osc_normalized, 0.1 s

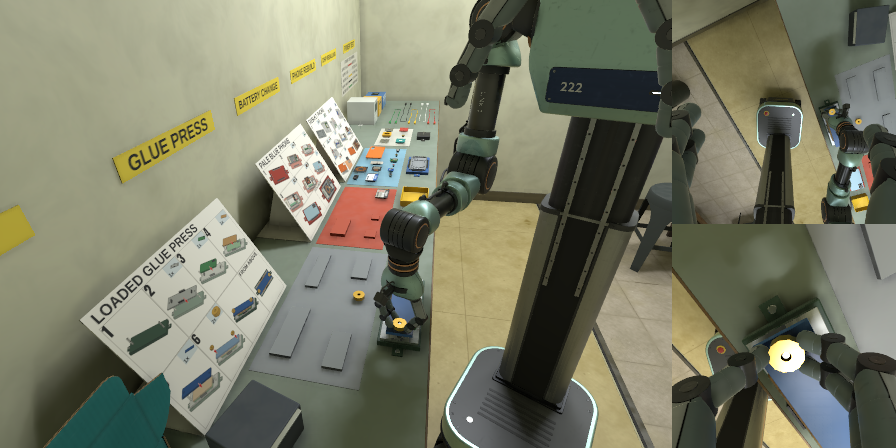R 433 -237 63, 0 0 -100, -3 -100 0, 20, tips 0 -19 145, 12 18 146, -12 19 147. L 622 -14 591, 0 0 -100, 0 -100 0, 126, tips 0 75 145, 12 -74 147, -12 -74 147. Base. Camera 953 44 663, -65 -56 -51, -63 78 -5

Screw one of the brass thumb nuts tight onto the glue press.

[0.001, -0.001, 0.006, -0.011, 0.009, -0.329, 0.91, 0.000, 0.000, 0.000, 0.000, 0.000, 0.000, 0.000, 0.000, 0.000, 0.000, 0.000, 0.000, 0.000, 0.000, 0.000, -1.00, 0.000, 0.000, 0.000, 0.000, 0.000, 0.000, 0.000, 0.000, 0.000, 0.000, 0.000, 0.000]
